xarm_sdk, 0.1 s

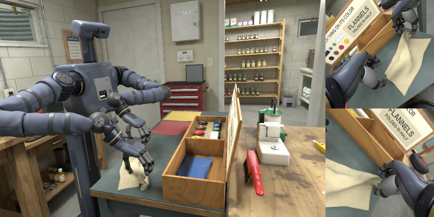R 485 -301 44, 6 2 -100, 94 35 6, 48, tips 15 15 125, 21 78 126, 4 79 125, -12 79 122, -27 81 109. L 379 -131 66, 7 -1 -100, -100 6 -7, 48, tips 15 -15 124, 21 -78 126, 4 -79 125, -13 -79 122, -28 -81 109. Base. Camera 854 -855 432, -41 88 -25, 91 41 -7
right.set_servo_cartesian([485.2, -301.4, 44.2, 176.4, 0.2, 110.4])
right.set_gripper_position(423)
right.move_thumb(14.9, 15.5, 124.6)
right.move_index(21.0, 77.9, 125.7)
right.move_middle(3.9, 78.5, 125.5)
right.move_ring(-12.4, 79.1, 122.0)
right.move_little(-27.5, 80.9, 109.1)
left.set_servo_cartesian([378.9, -131.4, 66.4, -176.0, -0.2, -93.2])
left.set_gripper_position(427)
left.move_thumb(15.1, -15.3, 124.4)
left.move_index(21.0, -78.3, 125.6)
left.move_middle(3.7, -78.6, 125.1)
left.move_ring(-12.8, -78.7, 121.7)
left.move_little(-27.7, -80.8, 109.0)
base.move(0.0, 0.0, 0.0)

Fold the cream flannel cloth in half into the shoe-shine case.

right.set_servo_cartesian([468.0, -305.7, 48.3, 177.3, 0.2, 112.5])
right.move_thumb(14.9, 15.2, 124.6)
right.move_index(20.7, 78.4, 125.2)
right.move_middle(3.9, 78.6, 125.5)
right.move_ring(-12.4, 79.3, 122.0)
right.move_little(-27.3, 80.2, 109.1)
left.set_servo_cartesian([368.7, -138.1, 58.7, -177.0, -0.1, -88.8])
left.set_gripper_position(424)
left.move_thumb(15.1, -15.2, 124.4)
left.move_index(21.0, -78.4, 125.6)
left.move_middle(3.7, -78.7, 125.0)
left.move_ring(-12.8, -78.2, 121.6)
left.move_little(-27.0, -80.6, 109.0)
